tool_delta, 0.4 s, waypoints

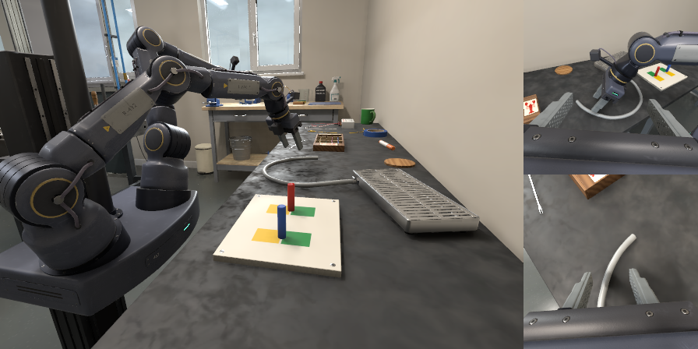R 102 208 953, 36 87 35, 70 0 -72, 54. L -34 40 1047, 62 32 -71, -76 0 -66, 110. Camera 271, -1 31 95, 100 3 0

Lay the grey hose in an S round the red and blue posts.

R501500534501500499489 L500500500500500500500
